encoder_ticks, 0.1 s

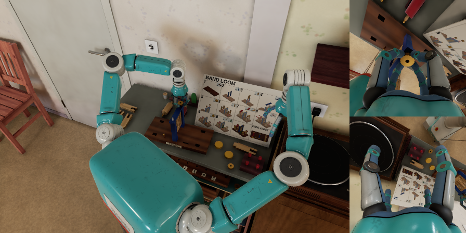R joints 118 53 -73 61 109 -115 -51, 525 -247 359, 0 0 -100, 1 100 0, 126, tips 0 -73 123, 72 0 123, 0 72 123, -72 0 123. L joints 128 68 -110 103 -58 79 65, 454 250 209, 0 2 -100, 96 26 1, 24, tips 0 18 123, 19 0 123, 0 -20 123, -19 0 123. Torso joints 324. Base. Camera -191 -486 1125, 44 54 -72, 72 -69 -8
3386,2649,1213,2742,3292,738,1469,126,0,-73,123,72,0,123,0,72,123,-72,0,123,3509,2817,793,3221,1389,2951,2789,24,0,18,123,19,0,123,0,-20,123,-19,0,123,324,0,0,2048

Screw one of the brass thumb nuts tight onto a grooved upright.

3386,2649,1213,2741,3292,738,1469,126,0,-73,123,72,0,123,0,72,123,-72,0,123,3469,2829,850,3226,1368,2971,2471,9,0,8,118,6,-4,117,0,-8,118,-6,-4,117,324,0,0,2048
